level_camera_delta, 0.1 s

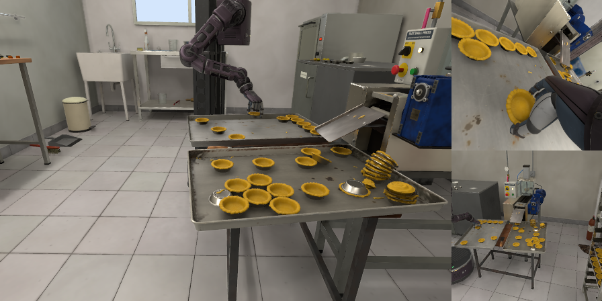R 151 298 1255, -1 100 0, 73 0 -68, 42, tips 12 3 104, 12 76 106, 5 38 54, -9 34 49, -18 34 44. Base. Camera 359, 1 37 93, 100 -2 0

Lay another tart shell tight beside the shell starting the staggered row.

R558499502500503500485t500508500i500493500m500500500r500501499l500500500
